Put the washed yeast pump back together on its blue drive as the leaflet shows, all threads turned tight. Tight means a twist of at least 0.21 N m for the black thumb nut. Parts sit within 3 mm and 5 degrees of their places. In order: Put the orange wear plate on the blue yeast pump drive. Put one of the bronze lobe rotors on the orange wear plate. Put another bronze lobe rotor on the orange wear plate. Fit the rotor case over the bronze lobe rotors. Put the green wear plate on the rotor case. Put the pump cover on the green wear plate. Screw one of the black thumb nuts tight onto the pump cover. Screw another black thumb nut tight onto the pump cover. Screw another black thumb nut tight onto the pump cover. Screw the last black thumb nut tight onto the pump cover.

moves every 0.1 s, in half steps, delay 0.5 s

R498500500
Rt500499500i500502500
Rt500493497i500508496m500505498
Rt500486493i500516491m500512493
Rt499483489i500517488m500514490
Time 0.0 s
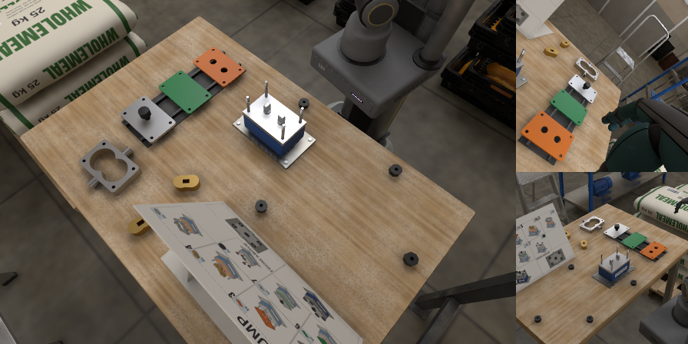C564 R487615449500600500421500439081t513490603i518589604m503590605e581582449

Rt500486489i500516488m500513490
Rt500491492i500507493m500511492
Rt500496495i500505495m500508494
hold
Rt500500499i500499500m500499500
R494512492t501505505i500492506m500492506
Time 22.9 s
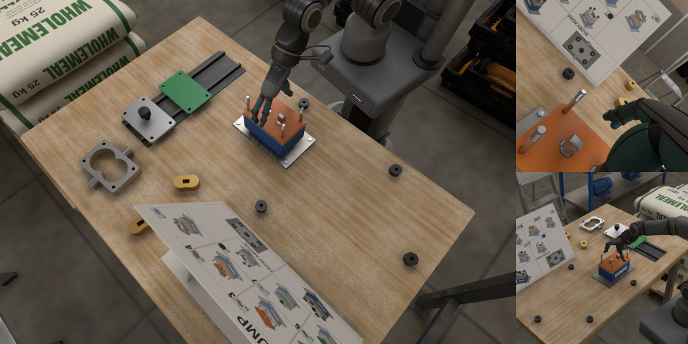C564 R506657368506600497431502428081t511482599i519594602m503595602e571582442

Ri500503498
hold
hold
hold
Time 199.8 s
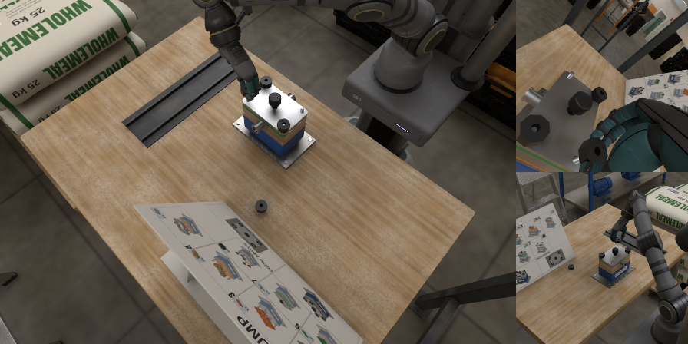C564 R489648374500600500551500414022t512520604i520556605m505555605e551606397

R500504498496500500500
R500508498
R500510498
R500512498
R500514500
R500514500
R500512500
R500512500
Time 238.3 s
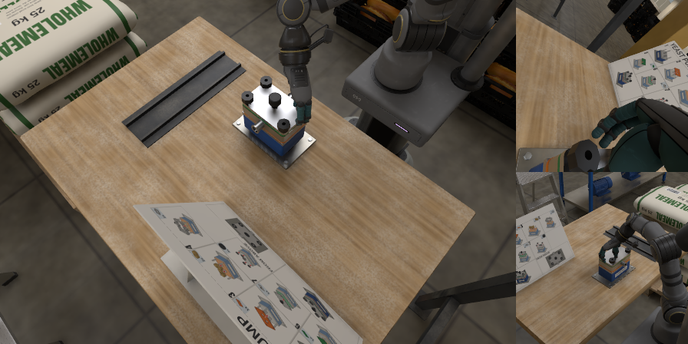C564 R520653361500600500510500400035t507512604i520560605m505560605e587585402

R454498504
R446498498
R452502490m498492499
R469502467m499491498
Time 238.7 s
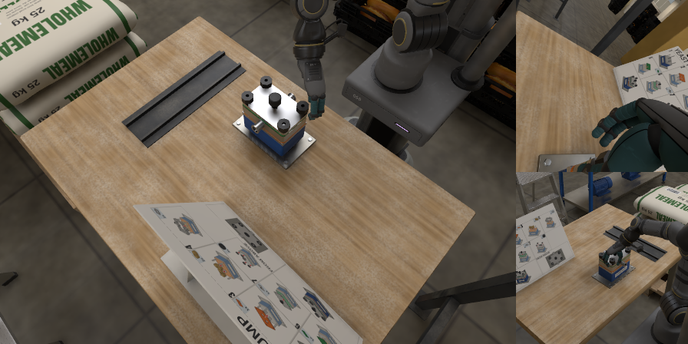C564 R527653367500600500510500400030t514519604i520561605m505561605e587583426

R494500450i498492499
R525498461500500502500m501500500
R543496484i500499500m500502501
R554498500t502502500e565480475
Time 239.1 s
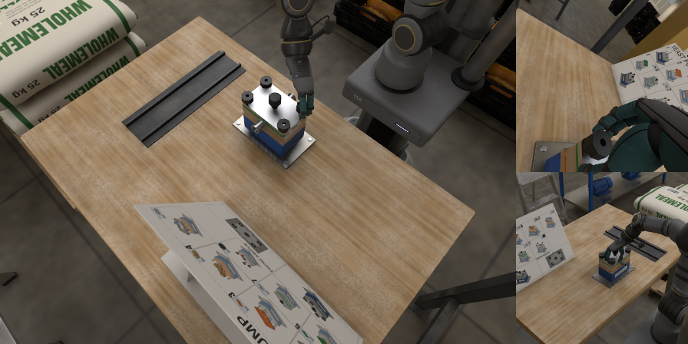C564 R520653367501600500510500401036t513518604i522567606m506566606e581584427

R551500512t507505500e554486496
R531502535t510510500e531498531
R498502550t506510499
R463498537t501502500e481506515
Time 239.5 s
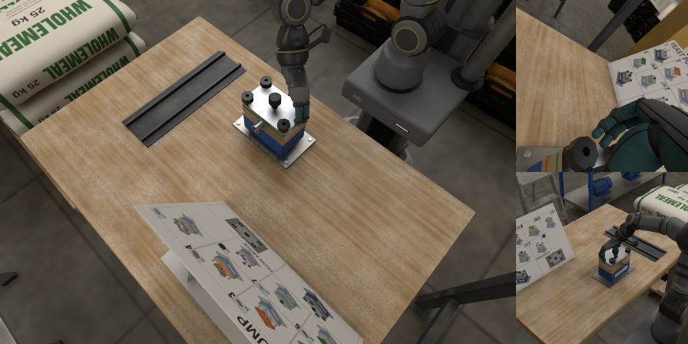C564 R519653361500600500510500400033t508514604i520560605m506560605e576586429

R438498512500500500500e448514508
R437502482t498498500
R458504458m499491498
R498502452i498494499
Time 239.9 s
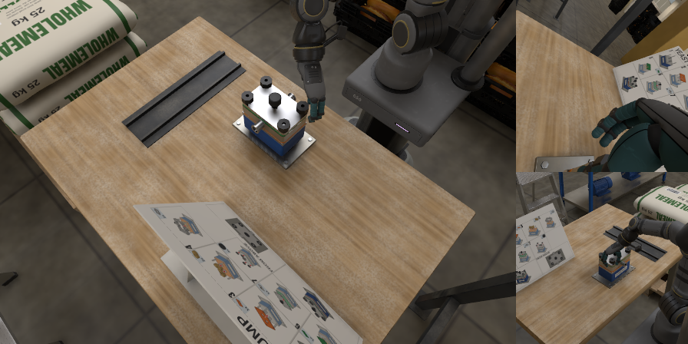C564 R527653365500600500510500400031t514517605i520561605m505561605e585583428

R537498467m500499499
R562498492i500499500m500501500
R559500516e560482500
R536502541t508509500e537496531
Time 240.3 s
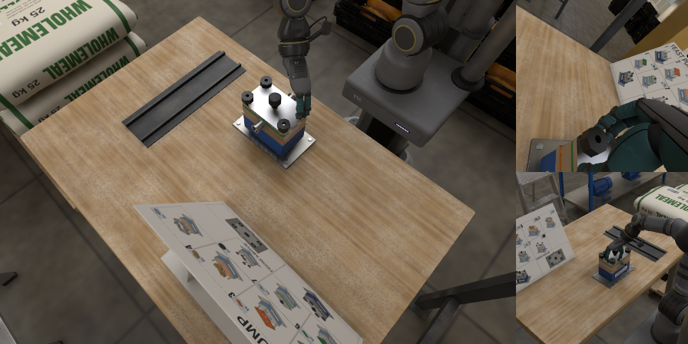C564 R518653366500600500510500401034t513518604i521566606m505563606e578586431

R492502548t506509500
R451498532t501503500e468510509
R432498501t499500500e436518504
R443502468m499494499
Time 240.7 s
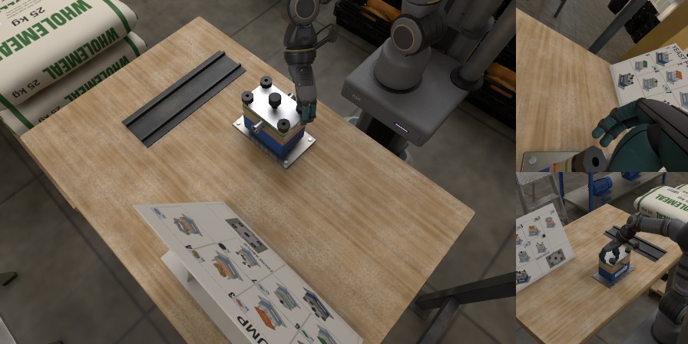C564 R524653362499600500510500400039t507509604i520561605m505561605e579585429

R478504451m499492498
R531500461i498495499m500498499
R567498485i499499500m499500500e560480492
R561500526m500501501e557488522
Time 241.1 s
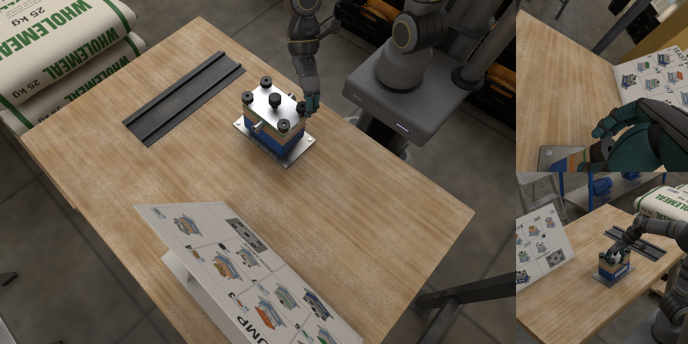C564 R523653368500600499510499401033t514519604i520561605m507568606e582585432

R532502549t508508500e534500539
R472500543e489508520
R431500517t501502500e450514496
R433500475
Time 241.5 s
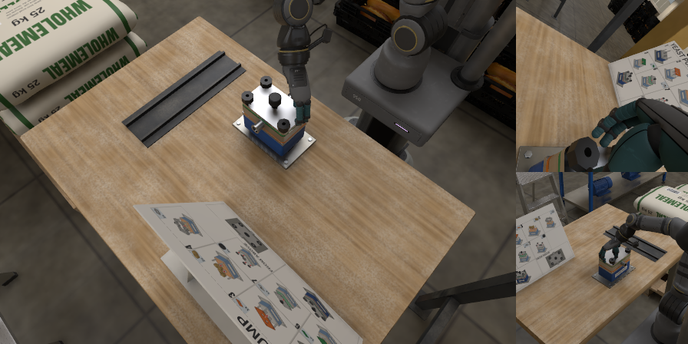C564 R520653362500600500510500400035t507513604i520561605m505560604e575587432

R464502451m498492498
R522500457t499499500i499495499
R567498479m500499500
R565500520e559486520
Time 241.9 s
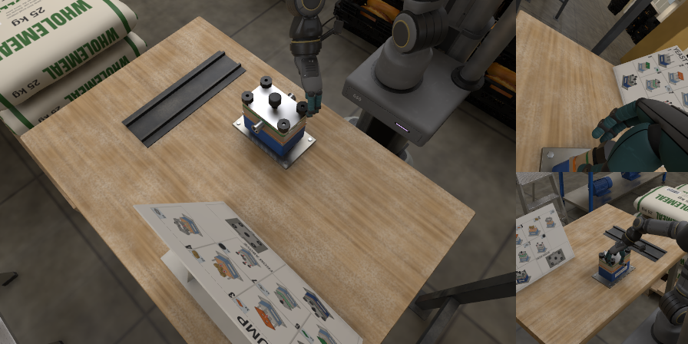C564 R524653368500600499510499401033t514518604i520561605m507567606e582586436

R536502549t508508500i500501500e536500541
R476502547t505508500e491510528
R433500523t502503500e452514500
R433502479t499500500e439514478
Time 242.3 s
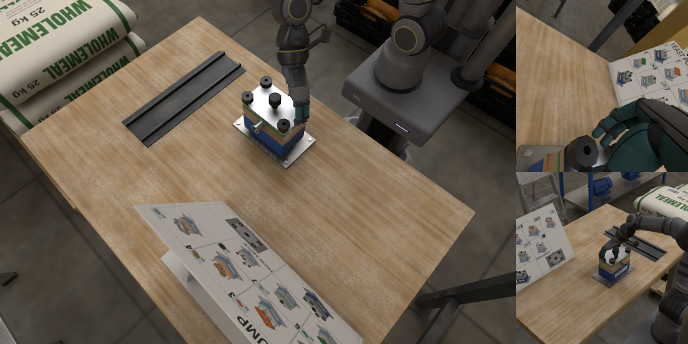C564 R520653361500600500510500400034t508514604i520561605m505561605e574587433

R460504452t499499500i500499500m498492498
R518500455
R565496477
R565498520
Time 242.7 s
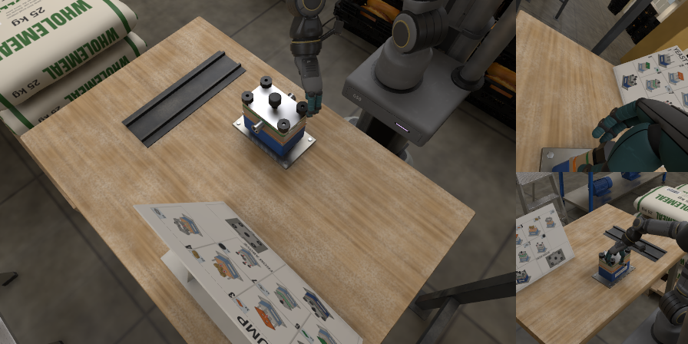C564 R524653368500600499510499401033t513518604i520561605m507566606e581586437

R538502549t507507500m500501500
R478502545t505507499
R433500521t502502500
R433500479m500498500
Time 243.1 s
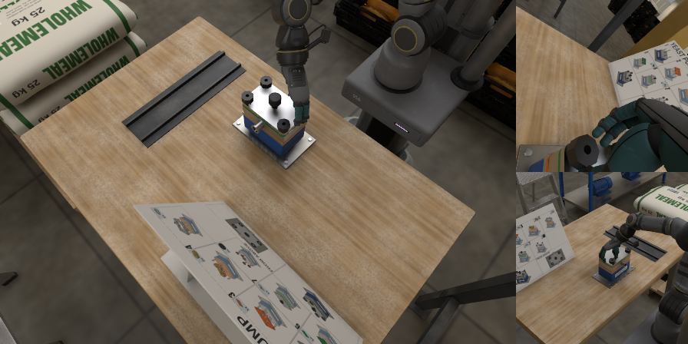C564 R520654362500600500510500400034t508514605i520561605m505561605e573588433

R460504452t499499500m499492499
R518500455
R565498477m500499500e550482494
R567500519e559488524
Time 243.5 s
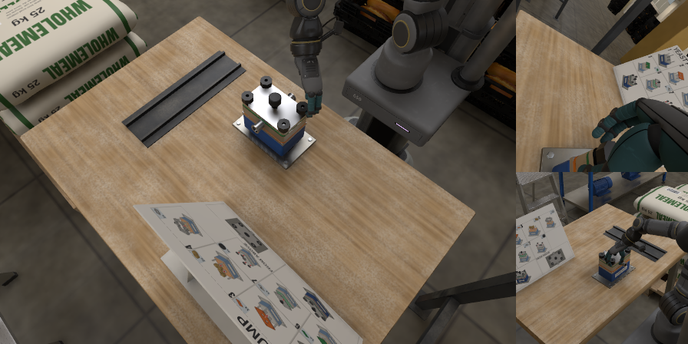C564 R524654368500600499510499401033t513518604i520561605m506567606e582586436

R538502549t507508500e538500543
R478502547t506508500e495508524
R433500523t502503500e454514500
R433500479t500500501e439514478
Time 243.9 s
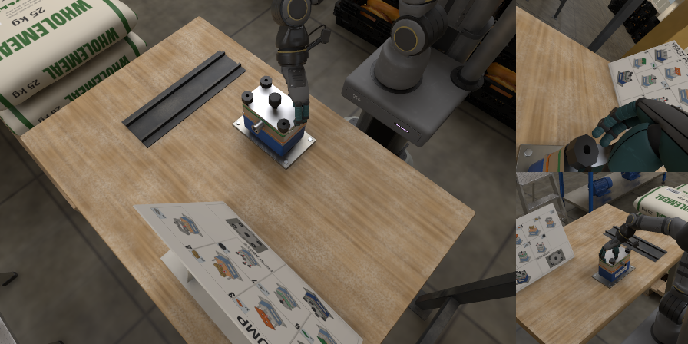C564 R520654361500600500510500400035t508514604i520561605m505561605e574587432

R460502452t499499500m499492498
R516500455
R565498477m500499500
R567500519
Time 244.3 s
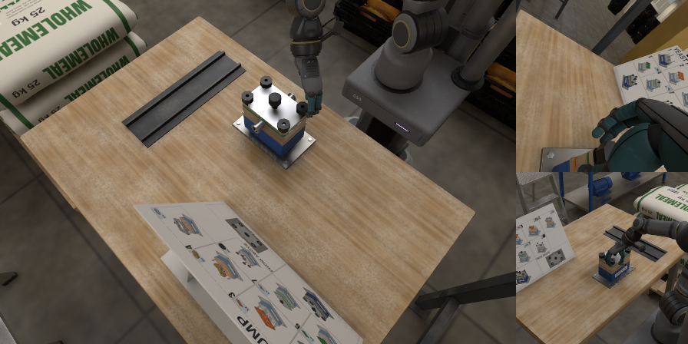C564 R524654368500600499510499401033t513518604i520561605m506566606e581586437

R540502548t507507500
R478502545t505508500
R431500523t501502500
R431500479
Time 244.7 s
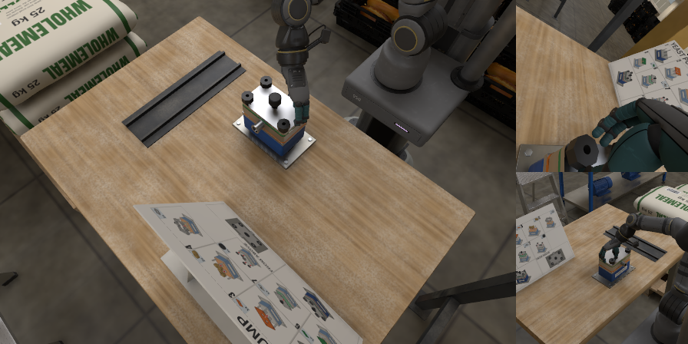C564 R519654361500600500510500400035t509514604i520561605m506561605e573588434

R460502452
R518500455
R567498475e552482490
R568500497
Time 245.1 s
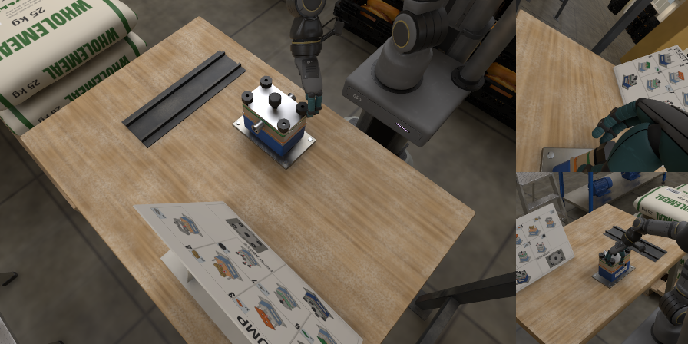C564 R524654368500600499510499401033t513518604i520561605m507566606e582586436

R546502500t508507500
Rt506510500
Rt502504500
Rt500501500
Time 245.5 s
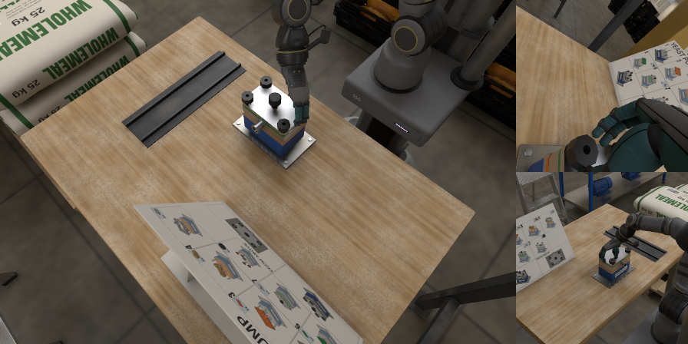C564 R520654361500600500510500400035t508514604i520561605m506561605e574587433

Rt499499500
R497500522
R492500548502500498500
R464498547
